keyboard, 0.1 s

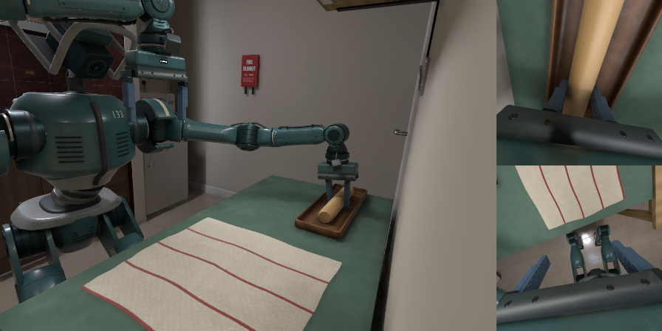R -188 48 581, 0 100 0, -63 0 -78, 110. L 295 302 787, 13 99 -6, -84 14 53, 39. Base. Camera 330, 1 25 97, 100 -5 0

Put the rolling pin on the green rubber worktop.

R> a1 f4 s3 e2 x40 L> r7 x39
